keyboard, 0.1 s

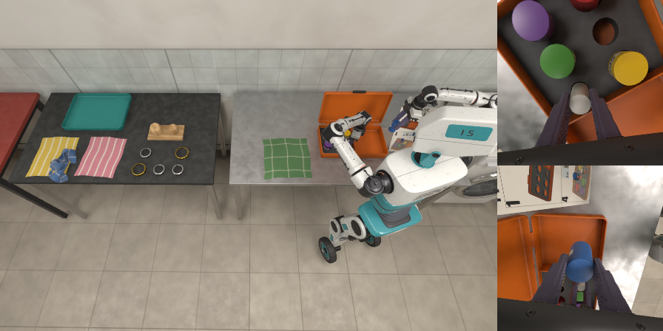R 844 1261 968, -17 98 2, -12 0 -99, 41. L 636 1455 966, 0 100 0, 40 0 92, 31. Base. Camera 1530, -1 87 48, 100 1 0

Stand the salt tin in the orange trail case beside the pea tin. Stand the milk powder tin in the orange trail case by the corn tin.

R> x8 L> f7 x8
